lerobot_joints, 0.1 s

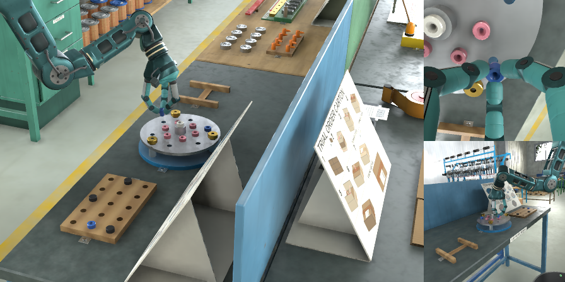R joints -6 14 100 -37 -96 -121, 480 -25 99, 0 0 -100, -45 89 0, 14, tips 0 -15 152, 14 8 151, -13 8 152. Torso joints 794. Base. Camera -131 -1537 940, 39 77 -50, 89 -45 1
{"j1.pos": -6.0, "j2.pos": 14.1, "j3.pos": 99.8, "j4.pos": -37.4, "j5.pos": -96.0, "j6.pos": -120.9, "grip.pos": 10, "thumb_x.pos": 0.0, "thumb_y.pos": -15.1, "thumb_z.pos": 151.6, "index_x.pos": 13.9, "index_y.pos": 8.0, "index_z.pos": 151.3, "middle_x.pos": -13.3, "middle_y.pos": 7.7, "middle_z.pos": 151.6, "t1.pos": 794.2, "forward.pos": 0.0, "left.pos": 0.0, "turn_left.pos": 0.0}

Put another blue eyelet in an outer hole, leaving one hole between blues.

{"j1.pos": -6.4, "j2.pos": 14.7, "j3.pos": 99.1, "j4.pos": -37.4, "j5.pos": -95.7, "j6.pos": -120.4, "grip.pos": 0, "thumb_x.pos": 0.0, "thumb_y.pos": -3.2, "thumb_z.pos": 145.4, "index_x.pos": -0.2, "index_y.pos": -0.4, "index_z.pos": 143.7, "middle_x.pos": 2.0, "middle_y.pos": -0.9, "middle_z.pos": 142.2, "t1.pos": 794.2, "forward.pos": 0.0, "left.pos": 0.0, "turn_left.pos": 0.0}
